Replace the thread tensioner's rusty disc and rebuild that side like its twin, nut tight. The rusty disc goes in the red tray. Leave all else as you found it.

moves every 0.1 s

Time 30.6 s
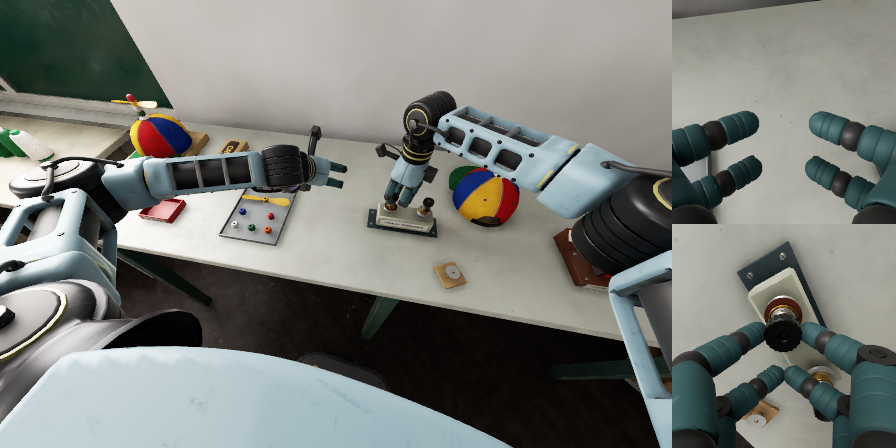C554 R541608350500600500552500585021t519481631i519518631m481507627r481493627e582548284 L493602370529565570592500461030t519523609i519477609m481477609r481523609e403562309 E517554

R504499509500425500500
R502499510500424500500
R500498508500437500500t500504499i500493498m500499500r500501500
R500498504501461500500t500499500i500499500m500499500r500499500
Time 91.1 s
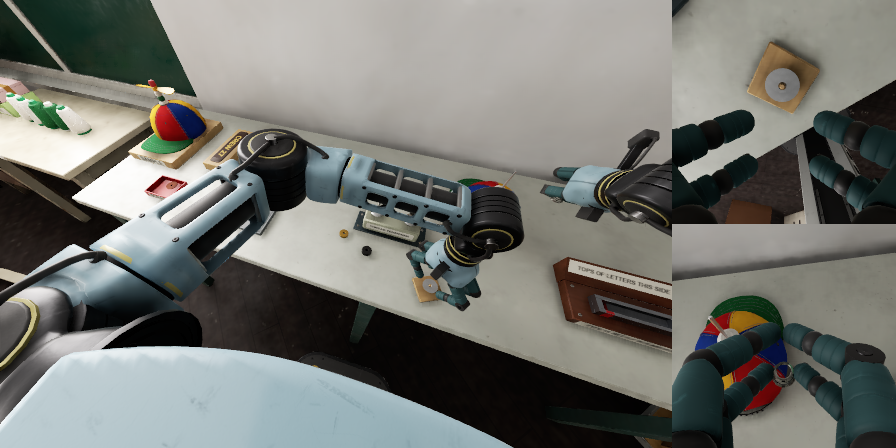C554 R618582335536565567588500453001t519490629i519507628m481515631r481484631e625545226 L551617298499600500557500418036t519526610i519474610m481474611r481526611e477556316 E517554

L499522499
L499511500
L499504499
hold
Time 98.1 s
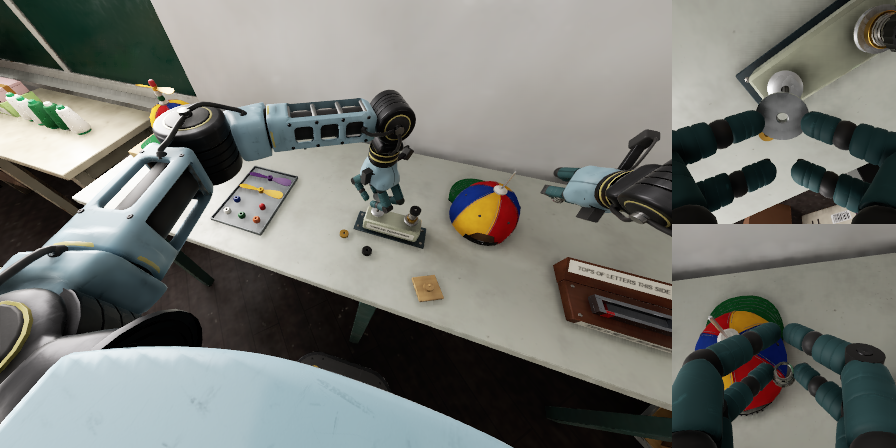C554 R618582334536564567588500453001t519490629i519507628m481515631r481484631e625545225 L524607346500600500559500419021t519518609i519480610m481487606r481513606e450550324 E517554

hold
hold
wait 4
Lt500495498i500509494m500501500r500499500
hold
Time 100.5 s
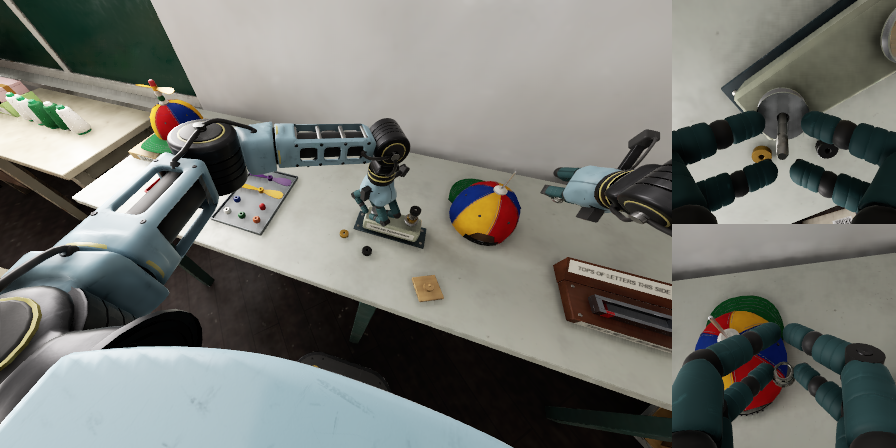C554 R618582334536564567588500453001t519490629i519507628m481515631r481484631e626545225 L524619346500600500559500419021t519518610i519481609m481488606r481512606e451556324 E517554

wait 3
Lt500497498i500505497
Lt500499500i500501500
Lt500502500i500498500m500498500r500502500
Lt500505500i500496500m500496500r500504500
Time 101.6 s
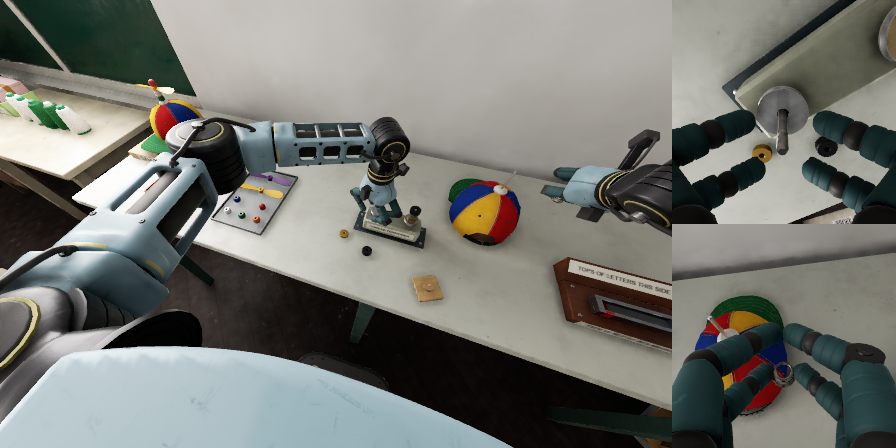C554 R618582334536565567588500453001t519490629i519507628m481515631r481484631e625545225 L524617346500600500559500419035t519526610i519474611m481478608r481522608e451555324 E517554

L499473499
L498469499t500498499i500503499m500500501r500500501
L490468496m500503499r500497499
L480472493m500501500r500499500
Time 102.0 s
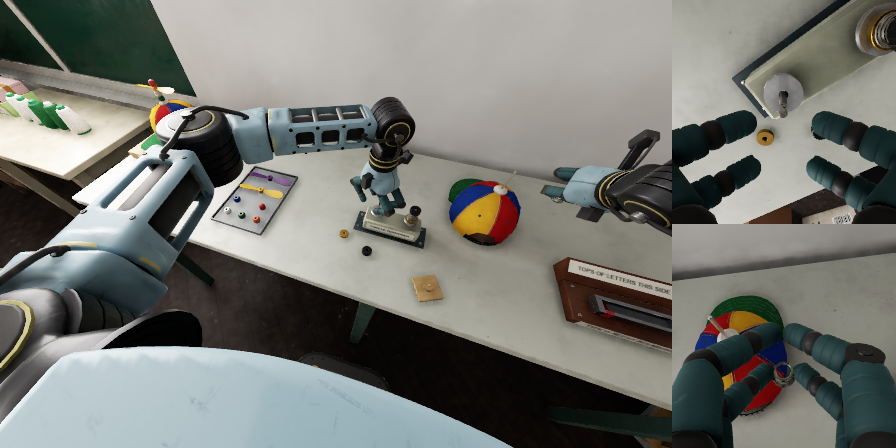C554 R618582334536565567588500453001t519490629i519507628m481515631r481484631e625545225 L524608345500600500559500419032t519524609i519476610m481477609r481523609e449551324 E517554

L466491488t500498499i500502499m500503499r500497499
L457512485t500499500i500501500m500500501r500500501
L454532484m500499500r500501500
L458543485
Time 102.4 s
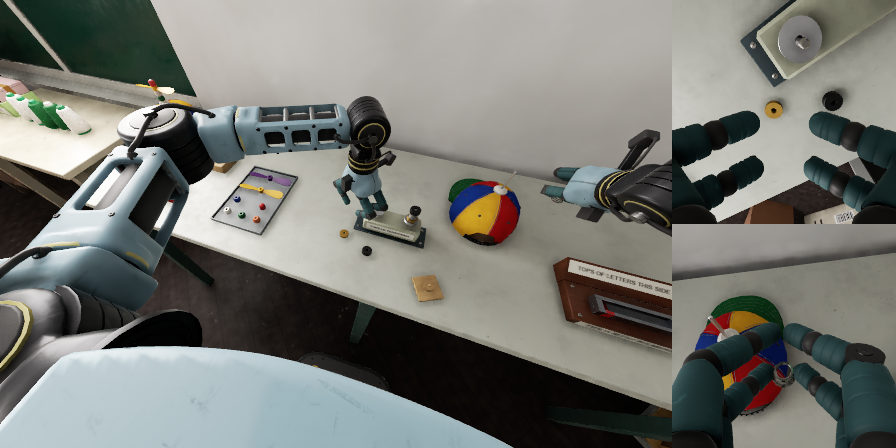C554 R618582334536564567588500453001t519490629i519507628m481515631r481484631e626545226 L512609341501600501559500419029t519523609i519477609m481478609r481522609e436551324 E517554

L466547488m500499500r500501500
L475544491
L485534494
L492524496
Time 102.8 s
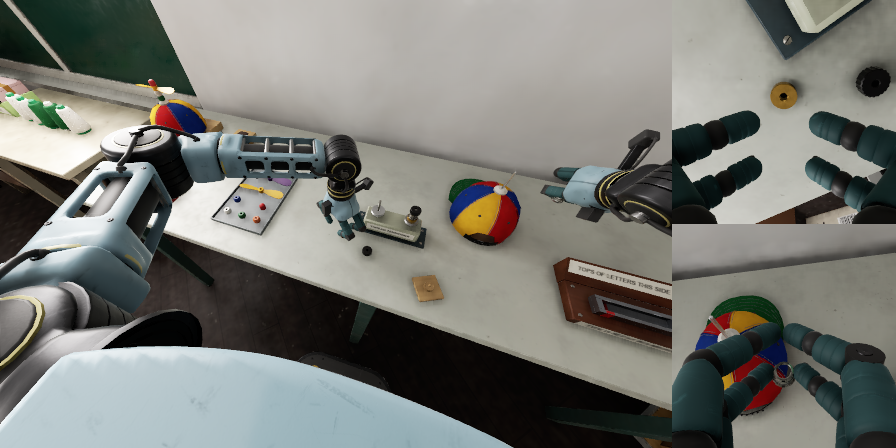C554 R618582334536565567588500453001t519490629i519507628m481515631r481484631e626545225 L502624338500600500559500419029t519523609i519477609m481477609r481523609e428557322 E517554

L496513498
hold
hold
hold
hold
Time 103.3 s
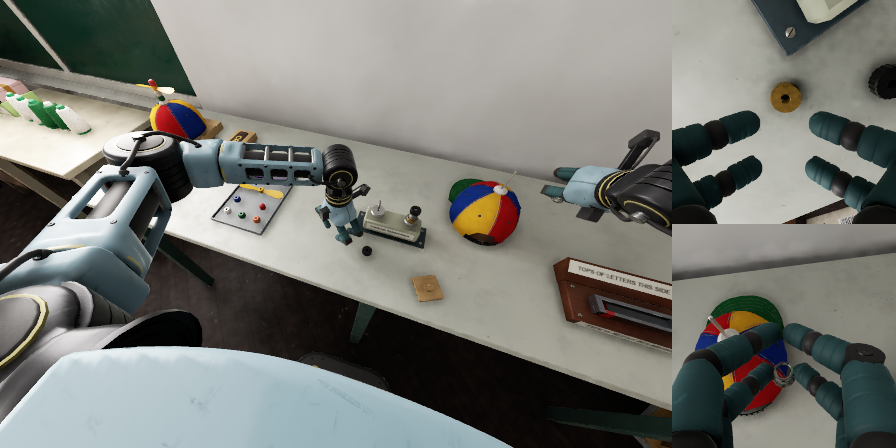C554 R618582334536564567588500453001t519490629i519507628m481515631r481484631e626545226 L501627338500600500559500419029t519523609i519477609m481477609r481523609e427559322 E517554

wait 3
L500503499
L500508499
L499515499
L499520499
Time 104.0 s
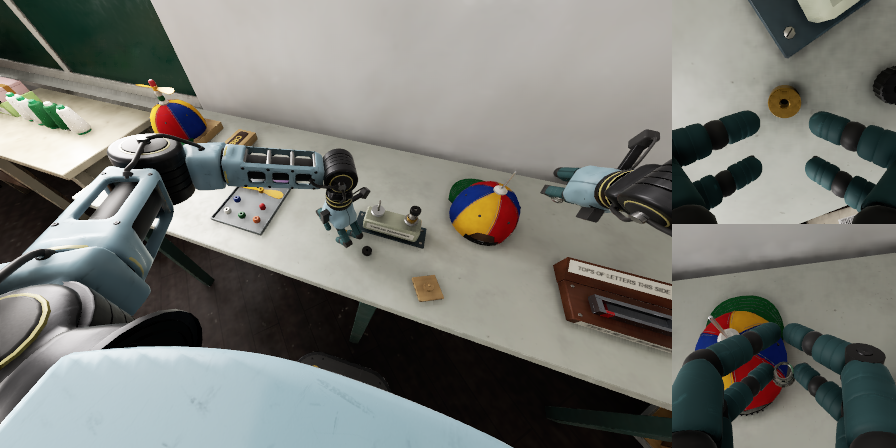C554 R618582334536564567588500453001t519490629i519507628m481515631r481484631e626545226 L501630338500600500558500419029t519523609i519477609m481477609r481523609e428560322 E517554

L499520500
L499515499t500494500i500506500m500506500r500494500
L499509499t500488500i500512500m500512500r500488500
Lm500512500r500488500
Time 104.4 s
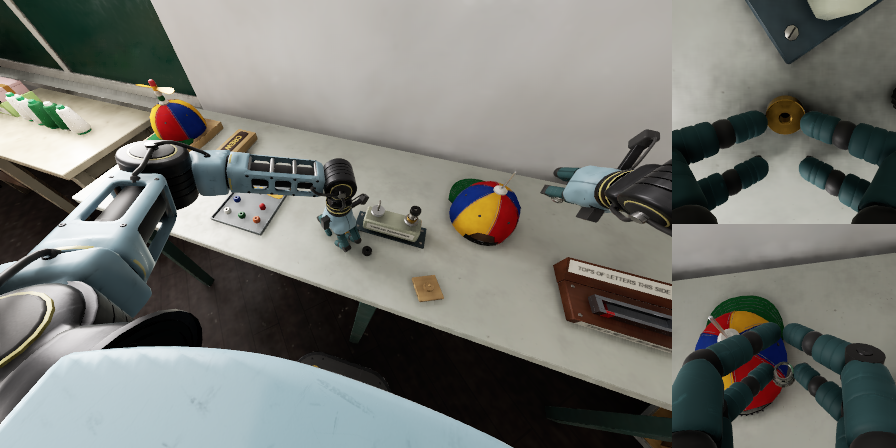C554 R618582334536564567588500453001t519490629i519507628m481515631r481484631e626545226 L501635338500600500558500419016t519516609i519484610m481484609r481516609e428562321 E517554

Lt500499499i500503498m500502499r500498499
Lt500500498i500503497m500500498r500500498
Lt500499497i500504496m500500498r500500498
Lt500495498i500507497m500505497r500495497
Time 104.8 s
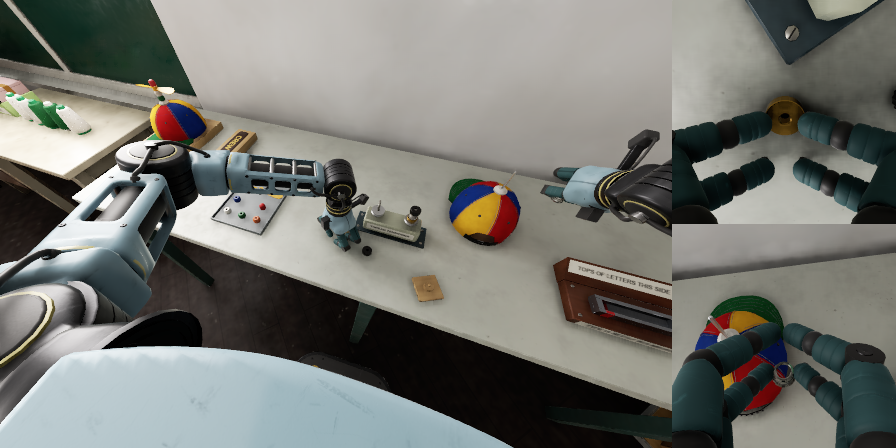C554 R618582335536565567588500453001t519490629i519507628m481515631r481484631e626545226 L501635338500600500558500419015t519516608i519485608m481486607r481514607e428562321 E517554

Lt500494498m500506498r500494498
Li500508497
hold
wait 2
L499499500
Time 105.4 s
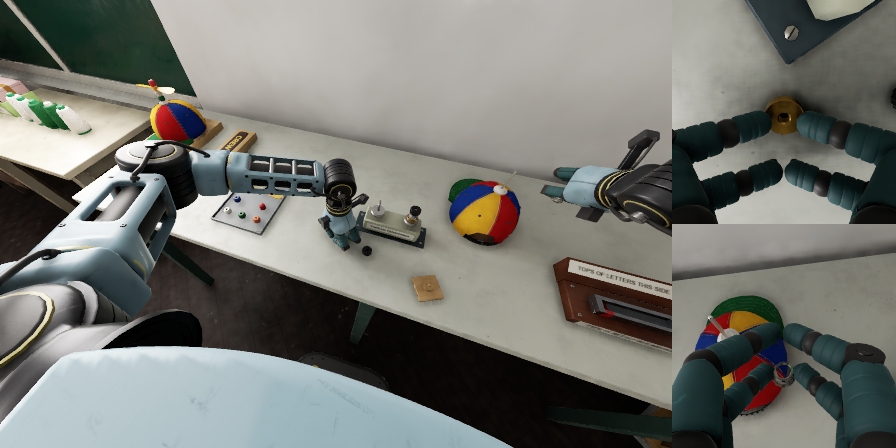C554 R618582335536564567588500453001t519490629i519507628m481515631r481484631e626545226 L502635338500600500558500419014t519515609i519485609m481492606r481508606e428562322 E517554

L499496500
L499490499
L499483499
L502472500
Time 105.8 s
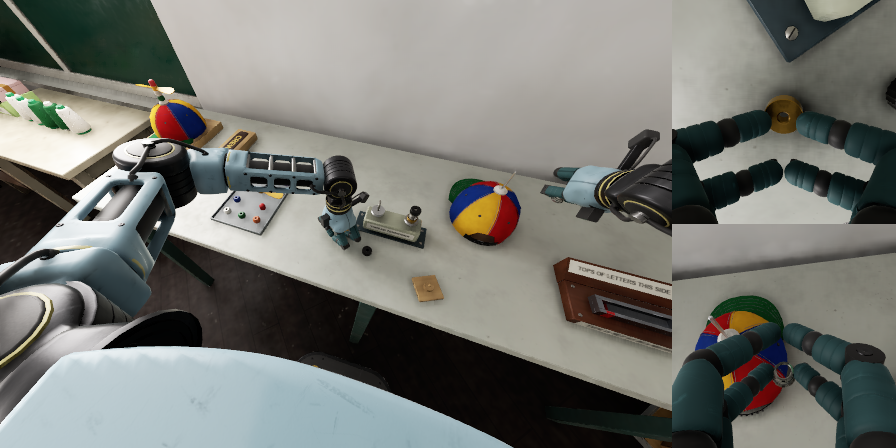C554 R618582334536565567588500453001t519490629i519507628m481515631r481484631e626545225 L501633338500600500559500419014t519515609i519484610m481492605r481508606e428561321 E517554

L506463502
L514453505
L522448508
L532447511
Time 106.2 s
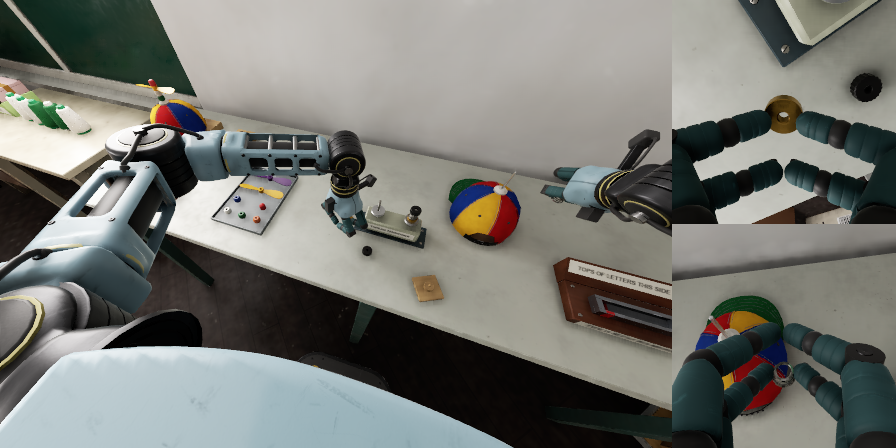C554 R618582334536564567588500453001t519490629i519507628m481515631r481484631e626545226 L506618339500600500559500419014t519515609i519484610m481492605r481508606e431556323 E517554

L538452513
L542463514i500509494
L540476514
L530492510
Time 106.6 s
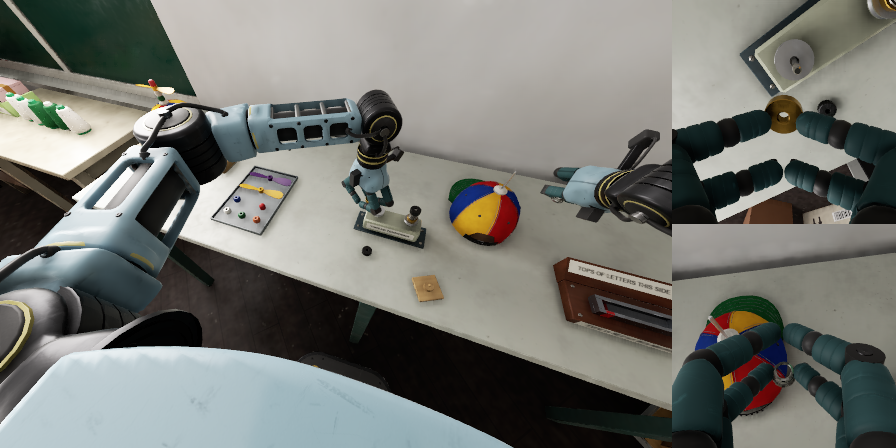C554 R618582334536565567588500453001t519490629i519507628m481515631r481484631e625545226 L519605344500600499559500419014t519515609i519484610m481492605r481508606e445550325 E517554

L517503506
L506507502
hold
hold
